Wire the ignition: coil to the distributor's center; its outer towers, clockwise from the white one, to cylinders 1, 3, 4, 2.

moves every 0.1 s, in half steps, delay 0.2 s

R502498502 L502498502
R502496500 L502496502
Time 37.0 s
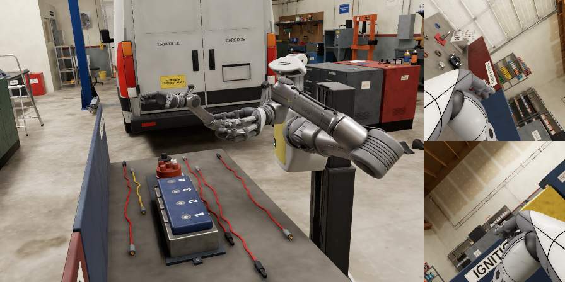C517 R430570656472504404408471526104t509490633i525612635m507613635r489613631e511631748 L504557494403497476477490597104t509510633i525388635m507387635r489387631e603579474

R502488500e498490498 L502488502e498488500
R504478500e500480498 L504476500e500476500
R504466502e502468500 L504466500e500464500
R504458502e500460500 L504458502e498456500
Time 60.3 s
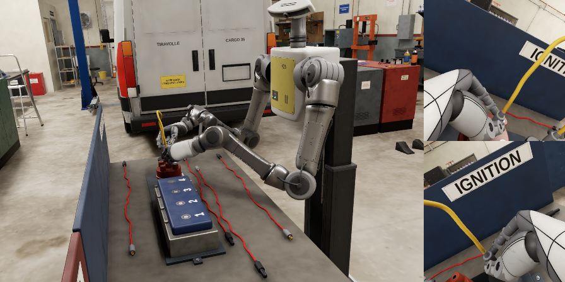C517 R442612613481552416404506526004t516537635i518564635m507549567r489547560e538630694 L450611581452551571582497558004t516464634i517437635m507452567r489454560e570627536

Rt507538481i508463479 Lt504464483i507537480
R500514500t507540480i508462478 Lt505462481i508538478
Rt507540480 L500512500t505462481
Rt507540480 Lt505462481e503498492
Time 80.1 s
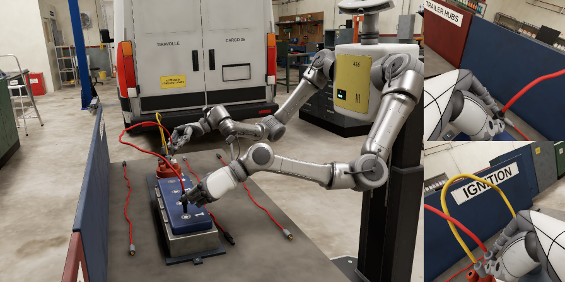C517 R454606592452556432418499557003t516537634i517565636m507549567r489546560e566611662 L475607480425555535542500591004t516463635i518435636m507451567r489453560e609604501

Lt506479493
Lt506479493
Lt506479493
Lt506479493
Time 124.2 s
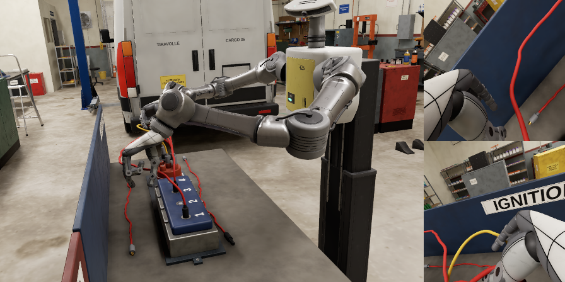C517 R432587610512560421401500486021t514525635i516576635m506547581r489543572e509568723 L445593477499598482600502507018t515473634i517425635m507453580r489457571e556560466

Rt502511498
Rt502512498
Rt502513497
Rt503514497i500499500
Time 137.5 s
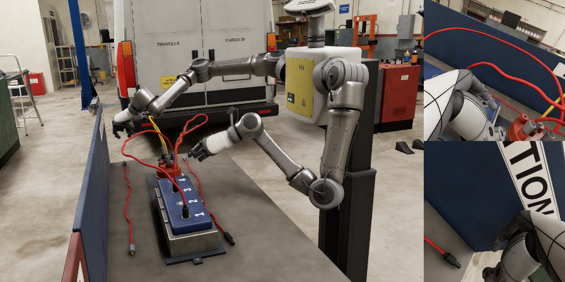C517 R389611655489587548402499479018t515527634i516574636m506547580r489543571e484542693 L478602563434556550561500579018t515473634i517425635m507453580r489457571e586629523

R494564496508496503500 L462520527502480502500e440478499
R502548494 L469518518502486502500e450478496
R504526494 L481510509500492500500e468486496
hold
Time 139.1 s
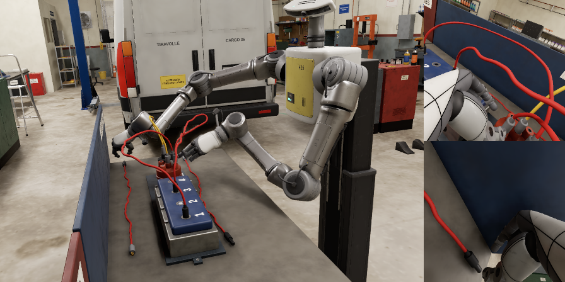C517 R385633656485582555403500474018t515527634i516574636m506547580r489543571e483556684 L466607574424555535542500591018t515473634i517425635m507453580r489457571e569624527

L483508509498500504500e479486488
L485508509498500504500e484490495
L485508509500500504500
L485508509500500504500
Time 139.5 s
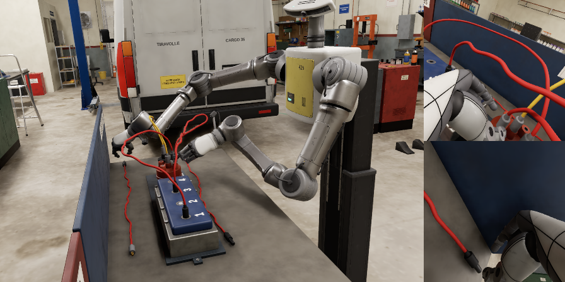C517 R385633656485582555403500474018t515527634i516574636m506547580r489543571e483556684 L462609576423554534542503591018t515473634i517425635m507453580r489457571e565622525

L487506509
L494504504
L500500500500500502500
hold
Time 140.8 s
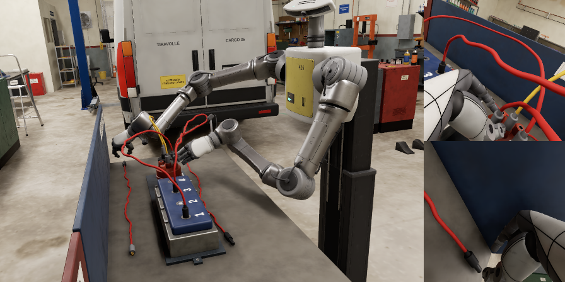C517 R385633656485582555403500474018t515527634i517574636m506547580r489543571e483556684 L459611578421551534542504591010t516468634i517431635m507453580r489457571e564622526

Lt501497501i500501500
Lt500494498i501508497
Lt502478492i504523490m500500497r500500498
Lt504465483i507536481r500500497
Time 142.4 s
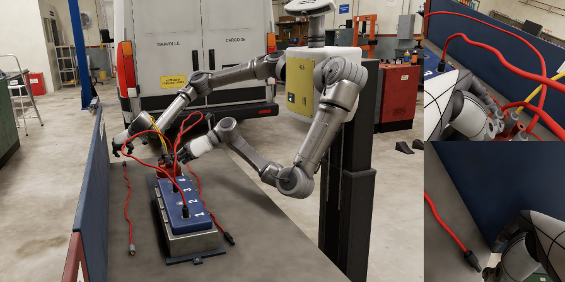C517 R385632656485582555403500474018t515527634i517574636m506547580r489543571e483556684 L458612578424554535542500591003t516463633i517436635m507452570r489455562e563621527

Lt505463481
Lt505464482
Lt505464482
L496520498t505464482
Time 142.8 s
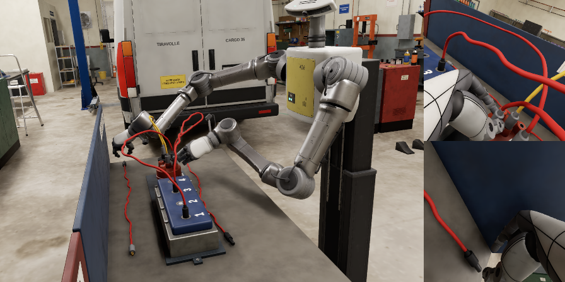C517 R385632656485582555403500474018t515527634i516574636m506547580r489543571e483556684 L458612578423553536542500591003t516463633i517436635m507451568r489454560e563621526

L494520498t505464482
L496520494t505464482
L499514492t505463482
L501516492t505463482
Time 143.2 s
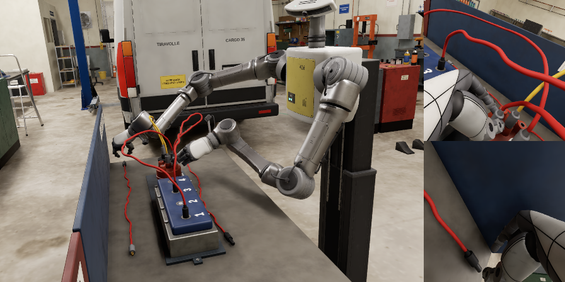C517 R385633656485582555403500474018t515527634i517574636m506547580r489543571e483556684 L458613578424554536542500591003t516463633i517436635m507451568r489453560e563621526

L502516494t505463482
L502516496t505463482
L504516498t505463482
L502518500t505464482
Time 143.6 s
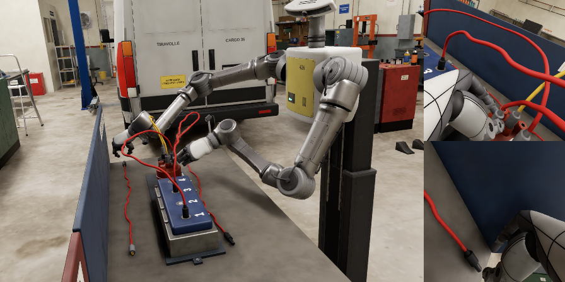C517 R385632656485582555403500474018t515527634i517574636m506547580r489543571e483556684 L458613578424554536543500591003t516463633i517436635m507451568r489453560e563621526

L500518502t505464482
L500518500t505464482
L498520496t504464482
Lt504464482
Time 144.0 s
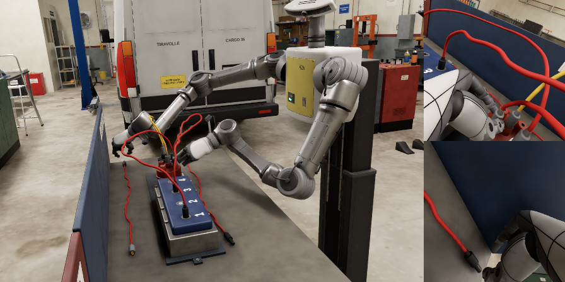C517 R385632656485582555403500474018t515527634i517574636m506547580r489543571e483556684 L458613578423554536542500591003t517462633i517436635m507451568r489453560e563622527

Lt505464482
Lt504464482
Lt504464482
L498518496t505464482
L500514498t505464482
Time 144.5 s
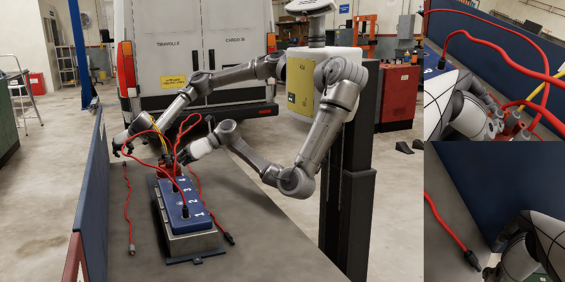C517 R385632656485582555403500474018t515527634i517574636m506547580r489543571e483556684 L458613578423553536542500591003t517462633i517436635m507451568r489453560e564622526

L500508498t505464482
L500504498t504464482
L500500498t504464482
L502498498t504464482
L502494498t504464482
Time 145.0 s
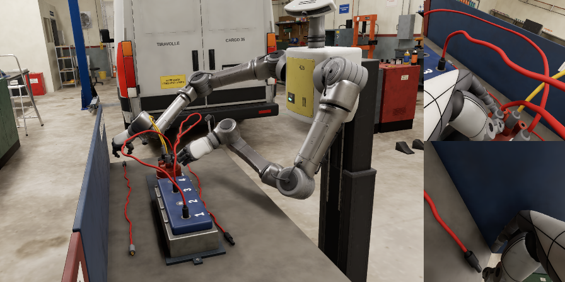C517 R385633656485582555403500474018t515527634i517574636m506547580r489543571e483556684 L458613578424554536542500591003t516462633i517436635m507451568r489453560e563622527

Lt504463482
Lt504463482
Lt504463481
Lt504463481
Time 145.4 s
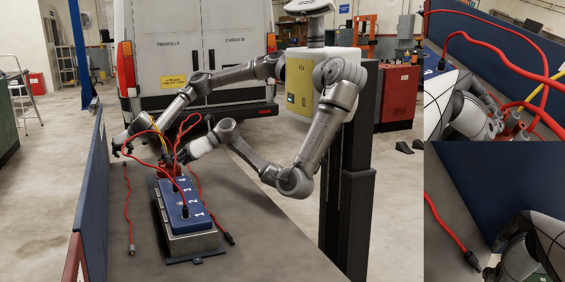C517 R385633656485582555403500474018t515527634i516574636m506547580r489543571e483556684 L458613578424555535542500591003t516463633i517436635m507451568r489453560e563622527

Lt503471488i506530486
Lt501490497i502511497
Lt500501500i500499500
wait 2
Lt500500499i500500499
Lt500502500i500498500
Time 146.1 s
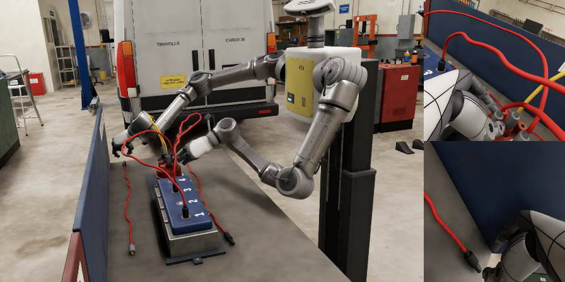C517 R385633656485582555403500474018t515527634i516574636m506547580r489543571e483556684 L458613578424555535542500591007t516466634i517434635m507451568r489453560e563622527

Lt499505500i499494500m500501503r500501503
Lt499505500i499494500m500501504r500502506
Lt499503501i499497500m500502508r500503507
L506498496m500501504r500502507
L521490490i500501500
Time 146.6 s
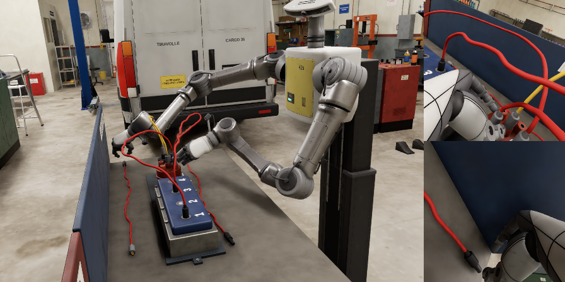C517 R385633656485582555403500474018t515527634i517574636m506547580r489543571e483556684 L458613578424555535542500591014t515470633i516428635m507452571r489455565e563622527

L538478481m500500502r500500503e514502479
L554468474500506500500e523502462
L565462467500514500500e532500446
L570464449498522498500m500500502e546494419
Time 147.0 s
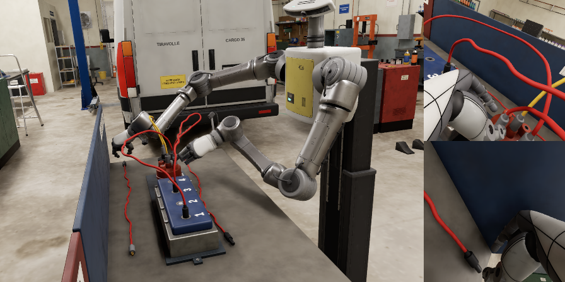C517 R385633656485582555403500474018t515527634i517574636m506547580r489543571e483556684 L461611576424555535542500591014t515471634i516428635m507453575r489457570e565622525

L567468431498530498500t500501500i500499500m500500502e559482390
L555482410498536498500t499503500i500497500m500500502e573464363
L540494395498538498500m499500502e584442348
L533498386498536498500m499499502e590418344
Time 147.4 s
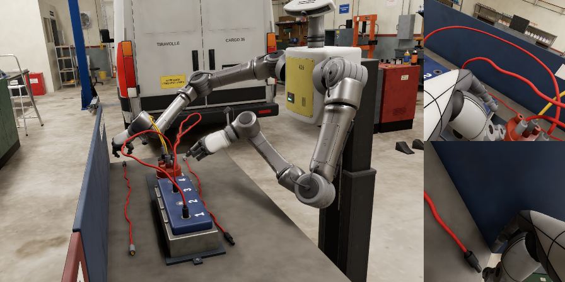C517 R385633656485582555403500474018t515527634i517574636m506547580r489543571e483556684 L477603564432556548558500581014t515471635i516428635m507454578r489457571e575621509

L531494386496536498500e589396352
L526484390492532495500e572376367
L520472389486526495500e553360384
L512456395479520492500
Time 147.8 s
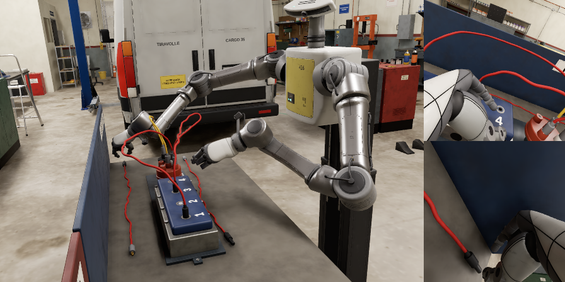C517 R385633656485582556403500474018t515527634i516574636m506547580r489543571e483556684 L483603545446558561575500566018t515473635i516425635m506453580r489457571e593605478

L506446400475516492500
L503438404471512490500
L503438406469510490500
L503438408469510490500
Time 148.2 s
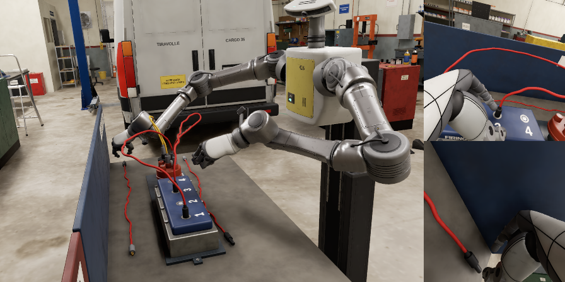C517 R385632655485582556403500474018t515527634i517574636m506547580r489543571e483556684 L486596523460569560585504552019t515474635i516425635m506453580r489457571e602575457

L501438408471512492500
L493438407469512490500
L481442408467512489500
L462452417465512489500
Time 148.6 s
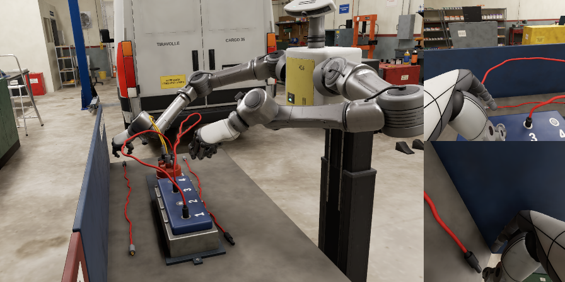C517 R385632655485582556403500474018t515527634i516574636m506547580r489543571e483556684 L487582499471585545590509542019t515474635i516425635m506453580r489457571e606545449

L444460425465512489500
L424468438465512489500
L410476449465512489500e388514516
L401486458465512489500e378516525
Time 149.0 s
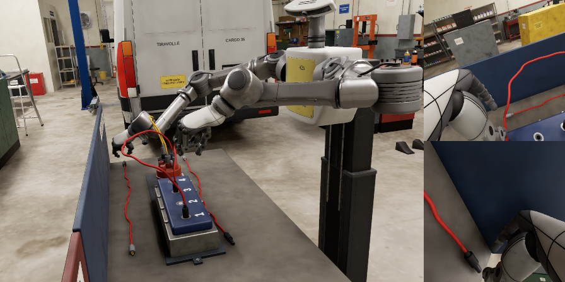C517 R385632655485582556403500474018t515527634i517574636m506547580r489543571e483556684 L478573481481595525594511532019t515474635i516425635m506453580r489457571e600532449

L396492466465512489500e373516530
L396506472465512491500e373518538
L399522478463512491500
L413548489463512491500
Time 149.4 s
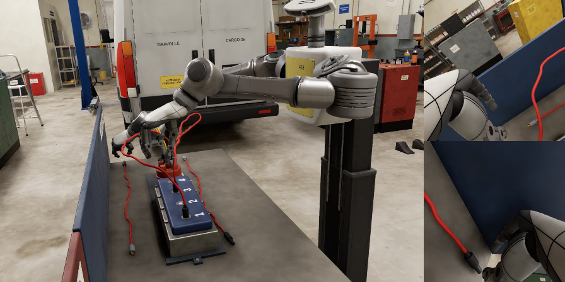C517 R385632655485582556403500474018t515527634i517574636m506547580r489543571e483556684 L460571471489599506597509521019t515474635i516425635m506453580r489457571e577534453

L428572503467510491500
L451590514472508494500
L468598524476508496500
L482604529480508496500
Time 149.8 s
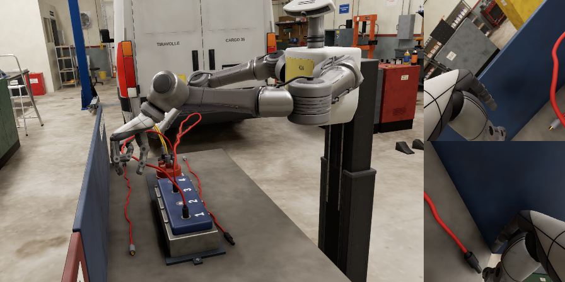C517 R385633656485582555403500474018t515527634i517574636m506547580r489543571e483556685 L441579467497598483599505511019t515474635i516425635m506453580r489457571e556539463

L488604531482506497500e463556533
L490604529482506497500e467552534
L490598529484506497500
L492590525488504497500
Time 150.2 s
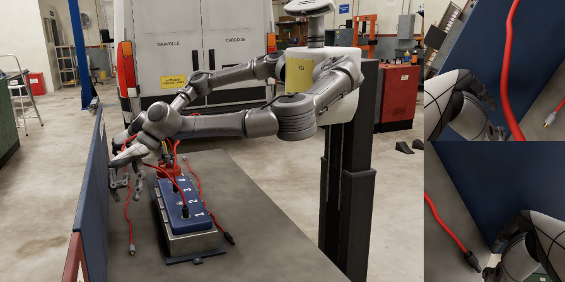C517 R385632656485582555403500474018t515527634i517574636m506547580r489543571e483555685 L435603472500594467600502505019t515474635i516425635m506453580r489457571e549550469

L494578522492504499500
L499570518496502500500
L499560514
L499554512
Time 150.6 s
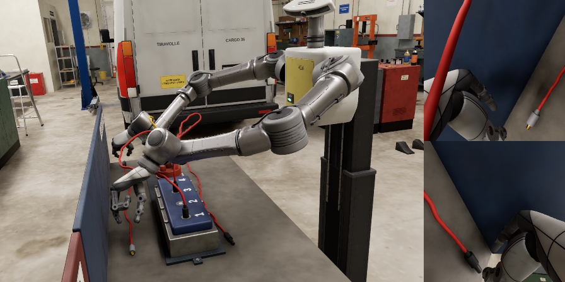C517 R385633656485582555403500474018t515527634i517574636m506547580r489543571e483556685 L433619476501592460600500502019t515474635i516425635m506453580r489457571e544560475

L501544510
L502526506
hold
hold
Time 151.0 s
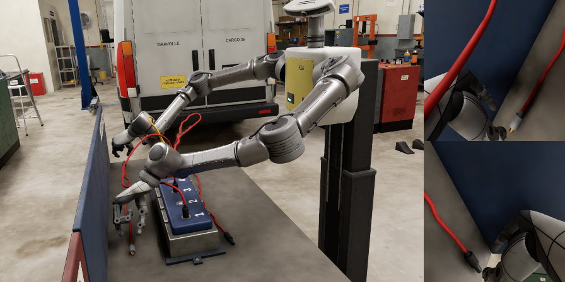C517 R385633656485582555403500474018t515527634i517574636m506547580r489543571e483556685 L433632479501592460600500502019t515474635i516425635m506453580r489457571e543567479

hold
hold
hold
L504496502
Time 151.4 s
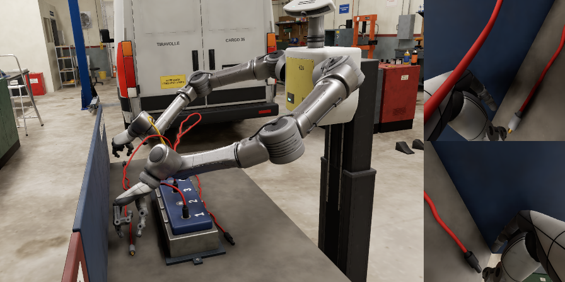C517 R385633656485582555403500474018t515527634i517574636m506547580r489543571e483556685 L433632479501592460600500502019t515474635i516425635m506453580r489457571e543568479

hold
hold
hold
hold
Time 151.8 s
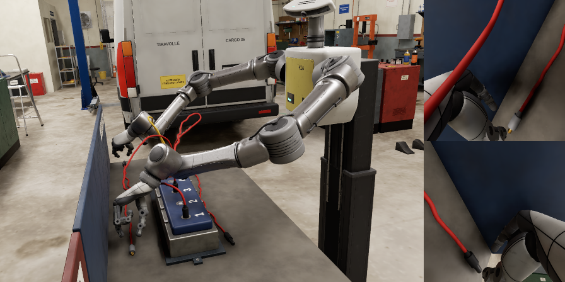C517 R385633656485582555403500474018t515527634i516574636m506547580r489543571e483556685 L433632479501592460600500502019t515474635i516425635m506453580r489457571e543568479

R502520500 L502522500
R502542498 L500544500498498500500e486522525
R504550498 L500552500e486524527
R502540500 L500540500
R504528502 L504530502
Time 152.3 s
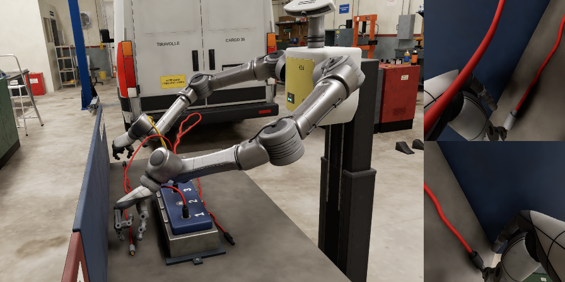C517 R385637655486582555403500474018t515527634i517574636m506547580r489543571e484559683 L433637479501591459600500502019t515474635i516425635m506453580r489457571e542570481

R504520500 L506522500
L504510500
R504502500
L502502500i500501500
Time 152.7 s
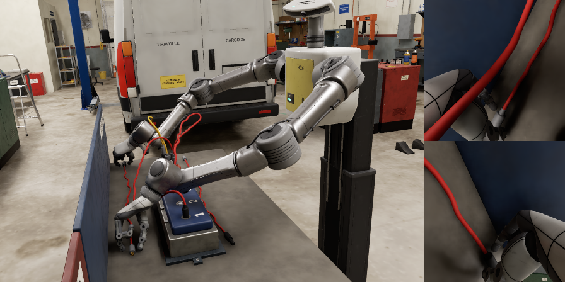C517 R385644655486582555403500474018t515527634i516574636m506547580r489543571e484564680 L433644479501591459600500502019t515474635i516425635m506453580r489457571e542573483

Rt500502500i500497500 Lt500497500i500502500
Rt501505500i500494500 Lt501493500i500505500
hold
Rt501504500i501493499 Lt501494500i500505500
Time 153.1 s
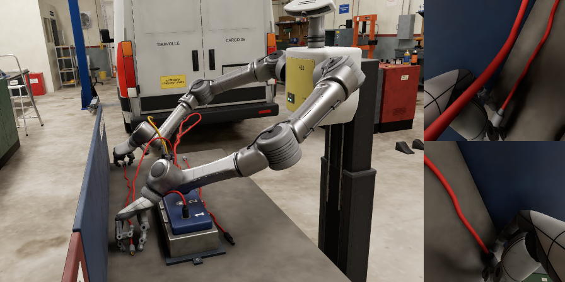C517 R385644655485582555403500474017t515528634i516574636m506547580r489543571e484564680 L433644479501591459600500502018t515473635i516425635m506453580r489457571e542574484

Rt500503500i501492499 Lt501493500i500506500
Rt500503500 Lt501493499
Rt501503500i501494500 Lt502492499i501506500
Rt501503500i501494500 Lt502492499i501506500
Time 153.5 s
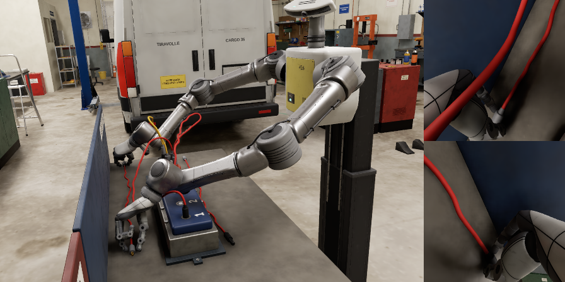C517 R385644655485582555403500474009t516533634i516569636m506547580r489543571e484564680 L433644478501591459600500503010t515468635i516431636m506453580r489457571e542574484

Rt501504500i501493499 Lt500498499i500503499
Rt500499500i501495499 Lt502483494i503517494m500500499r500500499
R504502502t501514496i503482494m500500498r500500498 Lt504468486i506530485m500500496r500500497
Rt503529488i506469486m501500496r500500497 Lt505459479i508539478
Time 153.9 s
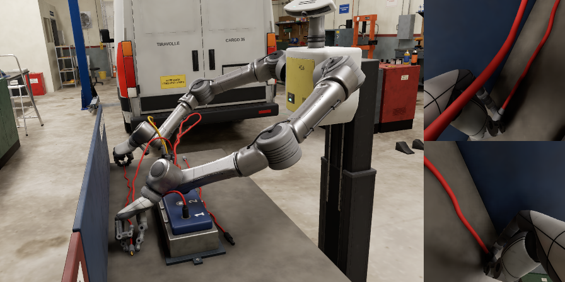C517 R385644655485582555403500474005t516535634i516567636m506547580r489543571e484564680 L433644478501591459600500503006t516465635i516434636m506453580r489457571e542574484

R504498502t505540479i508460477 L504500502t505460480i508538479r500500497
R504482500498500498500t505539480m500500497r500500497 L504482502502500500500t505460480m500500497r500500497
R504460496496500498500t505539480m500500497r500500497 L502462502504500500500t505461480m500500497r500500497
R507442492494500500500t503532486i506466483m500500497r500500497 L502444502506500502500t504463482i507535482m500500497r500500497
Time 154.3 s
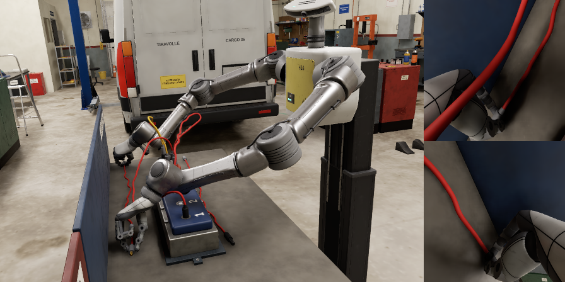C517 R385644655485582555403500474002t516537634i517564636m507547577r489543569e484564680 L433644479501591459600500503003t516463634i517436635m506452576r489457567e542574484

R509438487490500499500t502524490i504473488m500500497r500501497 L504438504508500503500t503471487i505528487m500500497r500499497
R509432481488502497500t502517494i503480492m500500497r500501497e495458510 L502432506514502501500t502479492i504520492m500500497r500499497
R508426477484502495500t501518494m500500497r500501497e495452510 L500428506518502501500t502481493i503518493m500500497r500499497
R510420475476502494500t502520493i502478491m500500497r500501497e498450520 L500418506524502502500t502479492i502520492m500500497
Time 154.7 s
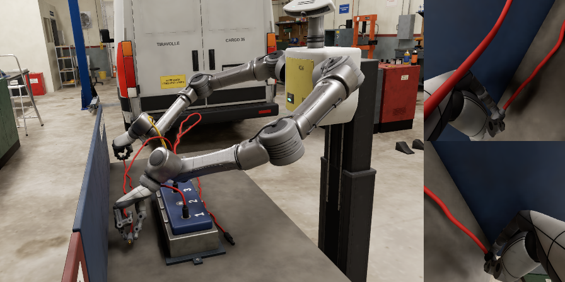C517 R386633653486585551403499474003t516537634i519564636m507548573r489544565e484558685 L432633479500593464600501502003t516463634i518435635m507452572r489456563e543569480

R510414475470502494500t503525490i504474489m500500497e500452524 L502414506530502502500t502481494i501518493m500500497r500499498
R510410479467502491500t502522492i503479491m500500497r500501498e504454526 L502408504536502503500t502479492i502520492m500499497
R509414485463500491500t503525490i504475489m500501498r500501499e506460529 L504410502538502503500t503474490i504524490r499498499
R507418488463502491500t504529488i506471487r500501499e510462527 L504414500538502503500t503470487i505528487
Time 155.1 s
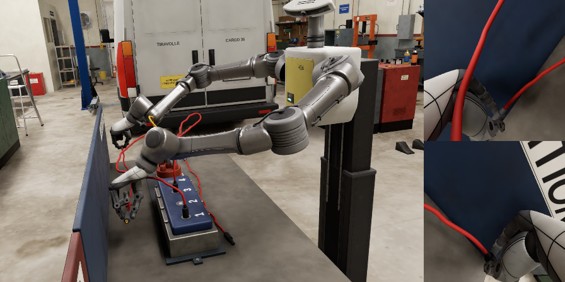C517 R387617647490593535403499475003t516536634i517564636m507548569r489545561e484547691 L432617481498598482600502501004t516464634i517435635m507452569r489455561e545560474

R507424490463502491500t504533485i506467484e508468523 L502420500538502503500t504466485i504532484
R507430490463502491500t504531486i504468484e507470519 L502426498538504503500t505464482i501535481
R507432492463502491500t504533485 L502428498538504503500t504467485i504532484
R506430494463502491500t505536483i507464481 L504428500540502503500t503471487i504528487
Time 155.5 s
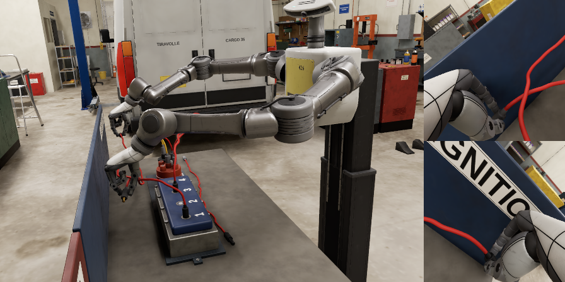C517 R389601643496599509403498477003t516537634i517564636m507549568r489546560e486538698 L432600483496600509600504500003t516463634i518436635m507451567r488453560e548551469

R508436495463502491500t505535484i507465482 L506434502540502503500t503472488i505527488
R506436496462502493500t504527489i505472488m500501499r500501499 L506432502538502503500t501479492i503521492
R506436496462502493500t503519493i503480492 L504434504538504503500t501479492
R508438497463502491500t503521493i504479492 L504436506538504503500t500481493i503519493
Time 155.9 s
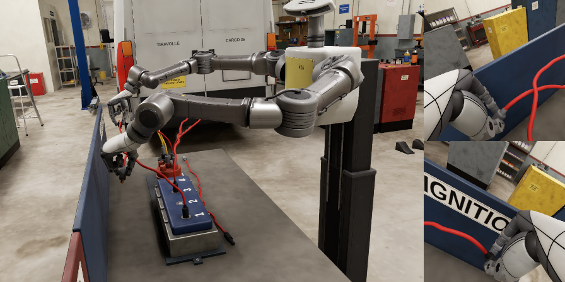C517 R390587640502598482402498478003t516537634i517564636m507549568r489546560e489533704 L432585484494593536600507499003t516463634i517435635m507451567r488453560e549547468

R508442497463500491500t503520493i504480492 L503438508538502503500t500481493
R508444499463500491500t503519493i503480492m500499500r500500501 L505440508538502503500t499481493
R510444497463502491500t503519493 L505442512538504503500t499481493i504520492
R512444497463502491500m500499501 L507446517538504503500t499481493
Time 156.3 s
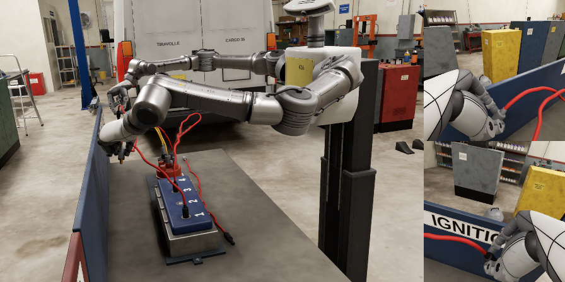C517 R391576639507591460402498480004t516537634i520564636m507550567r489547559e491531708 L432573486493582557600509499004t516463634i517435635m507451567r488453560e548545469

R514446499462502493500e505504510 L508448525538506503500t498481493e483502515
R518450503464504493500 L515456537538510501500t498478492i502521491e487506513
R522454504464506493500 L522464556536514501500t498480493i502519493e491518511
R528466506470508494500 L528482574530518500500t498478492i503521492e495530510
